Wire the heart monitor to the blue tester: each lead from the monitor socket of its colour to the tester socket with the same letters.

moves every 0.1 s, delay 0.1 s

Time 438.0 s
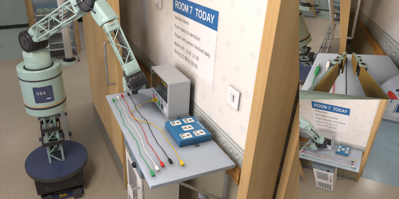C527 R464707684478551583597500525021e426567654

R495508508502493501500
hold
hold
hold
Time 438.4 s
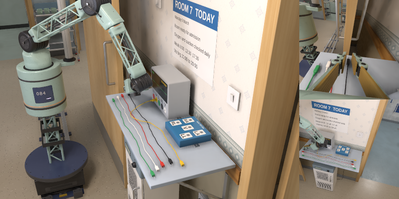C527 R463709686473550582595500531021e429571655

hold
hold
hold
R499510502
R499518503
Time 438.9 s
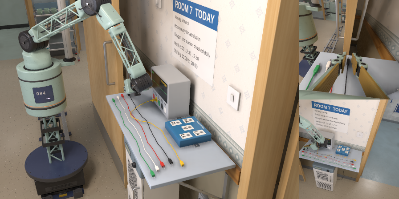C527 R463709686473550582595500531021e429572655

R500517503
R500510501
hold
hold
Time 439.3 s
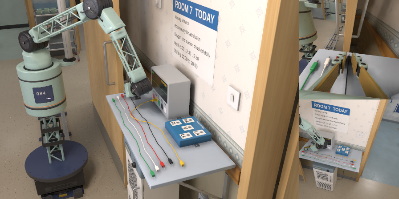C527 R462716687473549583595500531021e431576654

hold
hold
R500500500499500500479
hold
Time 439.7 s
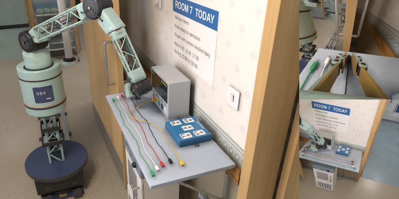C527 R462716687473550582595500531021e431575654

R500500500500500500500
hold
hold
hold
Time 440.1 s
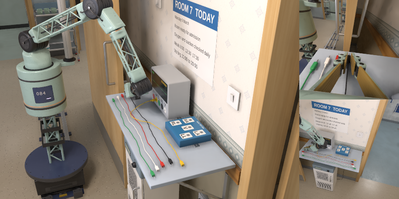C527 R462716687473550582595500531012e431575654

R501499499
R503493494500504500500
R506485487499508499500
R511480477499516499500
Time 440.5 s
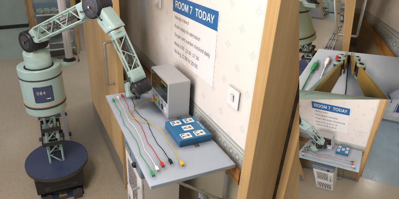C527 R464712685478550583597500526012e428573653

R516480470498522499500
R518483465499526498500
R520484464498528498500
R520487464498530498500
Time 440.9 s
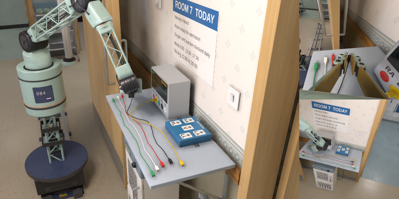C527 R472705670509553585599499490012e414563643

R519488464498530498500
R519491463498529498500
R519494463498529498500
R519497463499529499500
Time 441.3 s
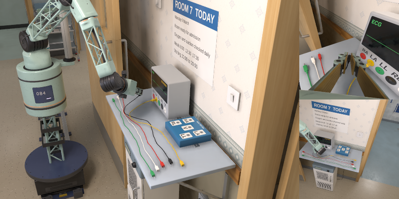C527 R481701655545553572586497449012e402554638

R518501462500530499500
R518507460501530499500
R518510461502529499500
R519513464502527499500
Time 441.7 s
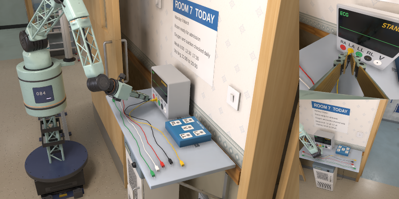C527 R489703638571551549557498418012e397553635

R521513469502525499500
R522511480501519500500
R520506491500511500500
R512503498499505500500
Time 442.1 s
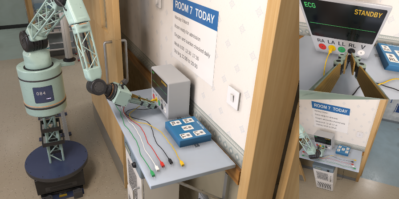C527 R497707629581549531535501406012e399555634

R504501500499502500500
hold
hold
hold
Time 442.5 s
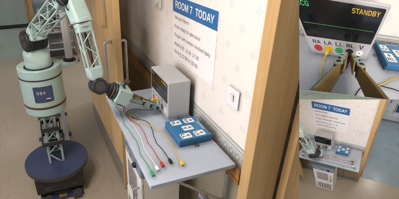C527 R499707628582550528532500405012e401555636

hold
hold
R503499501500498501500
R505499502499497502500
R507500502499497502500
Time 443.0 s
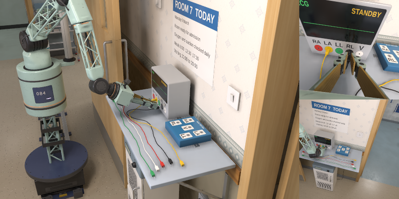C527 R500707629581550530534500406012e401555636

R508500502
R510499503500500500500
R514500505
R517500507
